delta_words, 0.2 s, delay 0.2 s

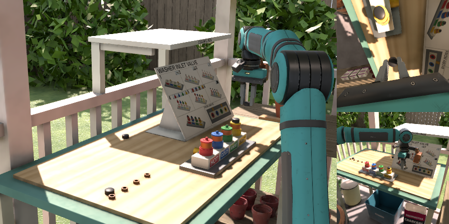R 291 373 1470, 0 100 0, -87 0 50, 24. Base. Camera 517, 1 27 96, 100 -2 0

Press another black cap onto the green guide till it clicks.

R left 55 up 12 near 98 tipaway 0 close 6 B500500500
